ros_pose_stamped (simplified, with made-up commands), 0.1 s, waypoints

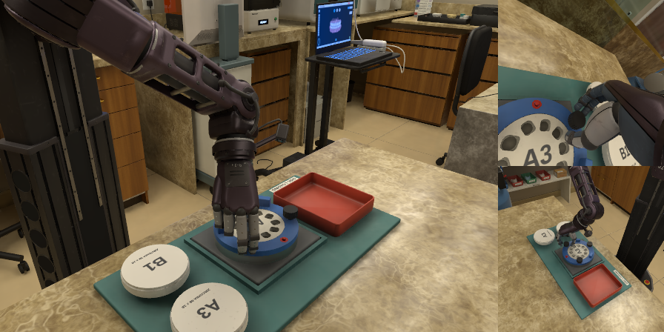R 509 -235 64, 0 2 -100, 45 -89 -2, 32, tips 13 17 104, 20 62 106, 5 62 106, -8 34 55, -18 33 49. Base. Camera 699 -678 427, -34 82 -45, 92 39 0
pose: {position: {x: 0.5088, y: -0.2347, z: 0.0636}, orientation: {x: -0.972, y: -0.234, z: 0.000, w: 0.008}}
gripper: {position: 0.0323}
thumb: {thumb_x: 0.0127, thumb_y: 0.0170, thumb_z: 0.1044}
index: {index_x: 0.0203, index_y: 0.0621, index_z: 0.1056}
middle: {middle_x: 0.0048, middle_y: 0.0617, middle_z: 0.1057}
ring: {ring_x: -0.0083, ring_y: 0.0342, ring_z: 0.0552}
little: {little_x: -0.0180, little_y: 0.0328, little_z: 0.0494}
base: {forward: 0.0000, left: 0.0000, turn_left: 0.000}

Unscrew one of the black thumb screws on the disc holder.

pose: {position: {x: 0.5112, y: -0.2357, z: 0.0652}, orientation: {x: -0.994, y: -0.110, z: 0.002, w: 0.003}}
thumb: {thumb_x: 0.0126, thumb_y: 0.0171, thumb_z: 0.1044}
index: {index_x: 0.0203, index_y: 0.0630, index_z: 0.1056}
middle: {middle_x: 0.0048, middle_y: 0.0624, middle_z: 0.1057}
ring: {ring_x: -0.0083, ring_y: 0.0343, ring_z: 0.0549}
little: {little_x: -0.0182, little_y: 0.0329, little_z: 0.0490}
base: {forward: -0.0002, left: 0.0003, turn_left: 0.000}
